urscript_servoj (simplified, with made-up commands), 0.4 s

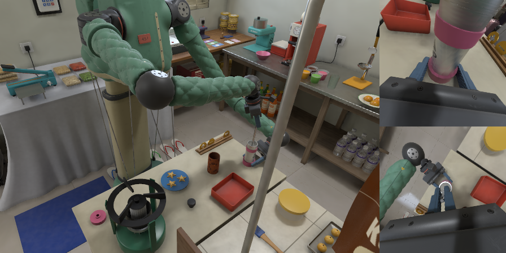R joints 87 18 -105 103 -115 64 58, 730 154 254, 27 19 -94, 57 -82 0, 9. L joints 24 23 -27 72 -85 94 -96, 725 151 20, -35 -84 -40, -93 38 1, 62. Torso joints 859. Camera 1150 -812 956, -53 61 -59, 74 67 2
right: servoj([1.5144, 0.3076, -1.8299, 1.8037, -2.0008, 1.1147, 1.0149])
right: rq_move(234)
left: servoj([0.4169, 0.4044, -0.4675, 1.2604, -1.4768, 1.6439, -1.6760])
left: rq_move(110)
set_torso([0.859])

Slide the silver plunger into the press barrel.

right: servoj([1.4531, 0.2900, -1.8741, 1.7589, -2.0730, 1.0634, 1.0295])
right: rq_move(255)
left: rq_move(133)
